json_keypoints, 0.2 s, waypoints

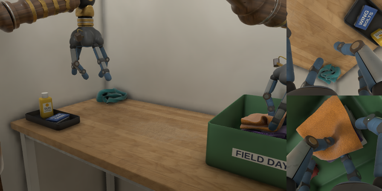R 653 -471 89, 2 29 -96, -6 -95 -29, 15, tips 0 -12 179, 73 0 179, 0 22 181, -91 0 179. L 500 179 189, 0 -1 -100, -97 26 0, 47, tips 0 12 179, 129 0 171, 0 -55 179, -116 0 177. Base. Camera -181 -481 339, 83 50 -25, 52 -86 0
{"right": {"points": [651.2, -506.5, 203.6, 654.3, -455.0, 93.9, 652.3, -487.9, 83.8], "thumb": [0.0, -12.4, 178.9], "index": [72.6, 0.2, 178.7], "middle": [0.2, 21.7, 181.5], "ring": [-90.6, 0.1, 179.3]}, "left": {"points": [499.7, 179.9, 308.6, 467.3, 187.7, 188.5, 532.0, 170.2, 188.7], "thumb": [0.0, 11.9, 178.6], "index": [129.1, 0.1, 171.1], "middle": [-0.1, -54.8, 179.0], "ring": [-115.9, 0.2, 176.8]}, "base": [0.0, 0.0, 0.000]}

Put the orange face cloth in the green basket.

{"right": {"points": [651.2, -506.4, 203.7, 654.4, -453.2, 94.5, 652.1, -489.6, 83.4], "index": [73.0, 0.2, 178.8], "middle": [0.2, 25.7, 181.5], "ring": [-91.0, 0.1, 179.4]}, "left": {"points": [499.9, 180.5, 308.5, 467.7, 187.9, 188.5, 531.7, 170.9, 188.5], "index": [129.2, 0.2, 170.6], "middle": [-0.2, -54.2, 178.9], "ring": [-115.5, 0.2, 176.9]}, "base": [0.0, 0.2, 0.000]}
